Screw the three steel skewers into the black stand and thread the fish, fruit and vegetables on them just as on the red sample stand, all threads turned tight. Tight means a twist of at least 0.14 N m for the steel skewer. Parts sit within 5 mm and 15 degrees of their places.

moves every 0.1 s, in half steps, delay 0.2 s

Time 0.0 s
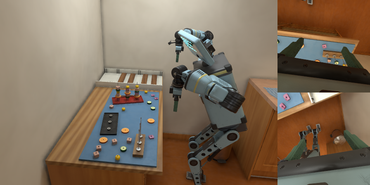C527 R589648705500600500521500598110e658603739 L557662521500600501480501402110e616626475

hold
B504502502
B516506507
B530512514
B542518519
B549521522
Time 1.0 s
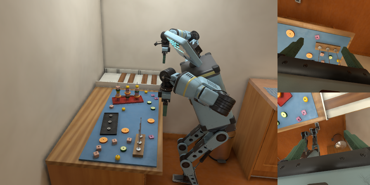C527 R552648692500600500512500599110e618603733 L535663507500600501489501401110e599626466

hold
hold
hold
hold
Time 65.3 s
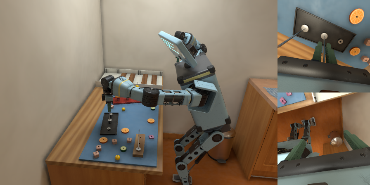C527 R589648705499600501510499599110e647632737 L452694555500600500529500404012e518644516

L500500500501392498500e502488501
L500500500501392498500
L500498500500392500500
L500500500500392500500
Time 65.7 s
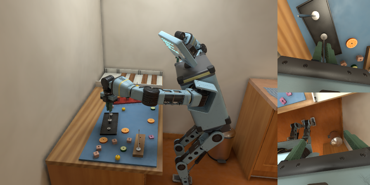C527 R589648705500600501511499599110e647632737 L452694555500600500594500465012e518643516

L500500500501392498500
L500500500501392498500
L500500500500392500500
L500500500500392500500
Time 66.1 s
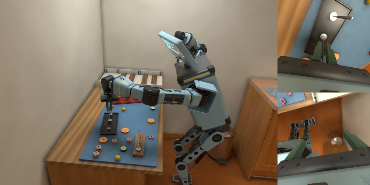C527 R589648705500600501511499599110e647632737 L452694555500600500594500535012e518642516

L500500500501392498500
L500500500501392498500
L500500500498392499500e502488504
L500500500498394499500
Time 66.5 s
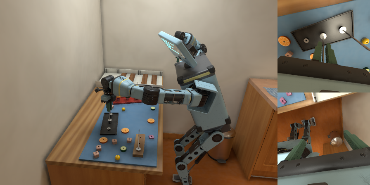C527 R589648705499600501511499599110e647632737 L452695555500600500539500592012e518642516

L500500500501392498500
L501502498501392498500
L500500500500392500500
L500500500500392500500
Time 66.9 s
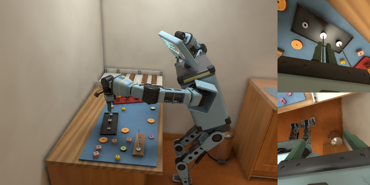C527 R589648705500600501511499599110e647632737 L452695555500600500460500592012e519640517

L500500500501392498500
L500500500499392497500
L500500500499394497500e501486506
L500500500500394500500
